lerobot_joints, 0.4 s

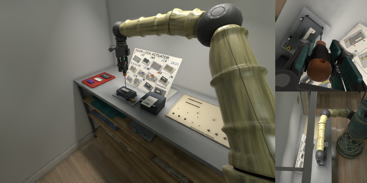R joints 127 15 52 69 -48 -82 -23, 881 -49 191, 1 -1 -100, 88 -47 1, 30. Torso joints 482. Base. Camera 137 -16 490, 82 -14 -55, -17 -98 0
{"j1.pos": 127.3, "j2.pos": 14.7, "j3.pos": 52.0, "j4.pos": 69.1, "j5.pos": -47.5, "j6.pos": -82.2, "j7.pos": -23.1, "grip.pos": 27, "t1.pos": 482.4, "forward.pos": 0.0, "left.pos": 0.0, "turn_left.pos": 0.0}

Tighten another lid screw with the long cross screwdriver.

{"j1.pos": 130.8, "j2.pos": 10.8, "j3.pos": 42.6, "j4.pos": 68.0, "j5.pos": -38.4, "j6.pos": -78.8, "j7.pos": 25.1, "grip.pos": 0, "t1.pos": 482.4, "forward.pos": 0.0, "left.pos": 0.0, "turn_left.pos": 0.0}
